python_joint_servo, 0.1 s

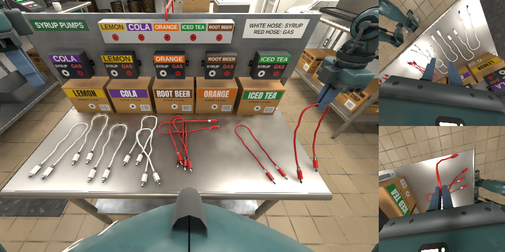R joints 116 61 -113 86 -79 93 -67, 482 -399 232, -3 -4 -100, -100 -1 3, 5. L joints 146 57 -127 98 -61 98 -17, 418 332 356, 1 0 -100, 77 64 1, 30. Torso joints 351. Base. Head 0 46. Camera 110 0 520, 70 0 -72, 0 -100 0
right.servo_j([2.020, 1.059, -1.970, 1.509, -1.386, 1.625, -1.176])
right.gripper.move(0.005)
left.servo_j([2.550, 1.000, -2.221, 1.717, -1.073, 1.717, -0.292])
left.gripper.move(0.030)
torso.move(0.351)
base.move(0.000, 0.000, 0.000)
head.move(-0.001, 0.799)

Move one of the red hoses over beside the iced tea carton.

right.servo_j([1.986, 1.035, -1.964, 1.481, -1.408, 1.561, -1.170])
right.gripper.move(0.006)
head.move(-0.003, 0.798)
